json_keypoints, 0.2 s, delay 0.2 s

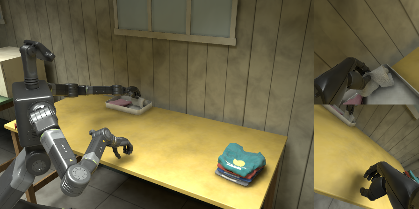R 381 -192 48, 15 8 -98, 89 42 17, 30, tips 15 24 125, 21 69 126, 4 69 125, -12 70 121, -27 72 109. L 723 420 88, 45 23 -86, -77 -39 -51, 0, tips 19 -48 121, 25 -63 127, 4 -58 125, -13 -52 122, -28 -53 109. Base. Camera -31 -1491 905, 40 83 -39, 90 -44 -2
{"right": {"points": [362.7, -201.6, 165.8, 358.9, -202.7, 43.2, 403.5, -181.4, 51.9], "thumb": [15.0, 24.1, 124.7], "index": [21.2, 69.5, 125.6], "middle": [4.3, 69.1, 124.9], "ring": [-12.2, 69.7, 121.3], "little": [-27.5, 72.0, 109.4]}, "left": {"points": [668.9, 392.7, 191.5, 715.8, 416.3, 83.1, 731.1, 424.2, 93.3], "thumb": [18.8, -48.0, 121.1], "index": [24.6, -63.5, 127.0], "middle": [3.6, -57.8, 125.5], "ring": [-12.8, -51.6, 121.8], "little": [-27.6, -53.2, 109.2]}, "base": [0.0, 0.0, 0.000]}

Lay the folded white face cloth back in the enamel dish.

{"right": {"points": [362.6, -201.6, 165.8, 359.0, -202.6, 43.3, 403.3, -181.4, 51.9], "thumb": [15.4, 24.6, 124.0], "index": [21.2, 69.4, 125.7], "middle": [4.2, 68.8, 124.9], "ring": [-12.3, 69.6, 121.3], "little": [-27.4, 71.3, 109.4]}, "left": {"points": [656.3, 382.1, 171.2, 703.8, 408.7, 63.8, 718.6, 417.1, 74.3], "thumb": [21.5, -77.6, 101.7], "index": [19.3, -34.5, 114.4], "middle": [4.5, -45.9, 119.3], "ring": [-12.8, -51.5, 121.8], "little": [-27.6, -53.2, 109.3]}, "base": [-0.1, 0.0, 0.000]}
